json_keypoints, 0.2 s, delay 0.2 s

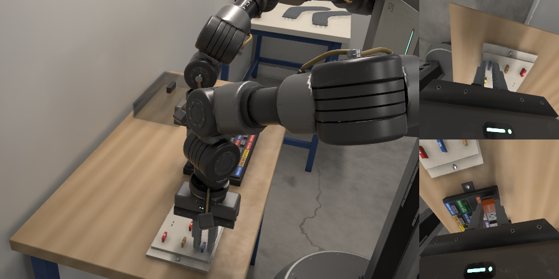R 553 73 60, 0 0 -100, 96 -27 0, 25. L 529 348 34, 0 0 -100, 96 -26 0, 16. Camera 551 938 639, -2 -85 -53, -100 -1 7
{"right": {"points": [552.9, 72.8, 180.5, 531.7, 78.5, 60.4, 574.7, 66.7, 60.5]}, "left": {"points": [529.5, 348.0, 154.2, 546.6, 343.4, 34.2, 512.0, 352.9, 34.2]}}

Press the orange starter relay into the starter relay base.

{"right": {"points": [553.1, 73.0, 180.3, 543.6, 75.5, 60.2, 563.2, 70.1, 60.3]}, "left": {"points": [530.0, 348.2, 150.3, 547.2, 343.6, 30.3, 512.6, 353.0, 30.3]}}
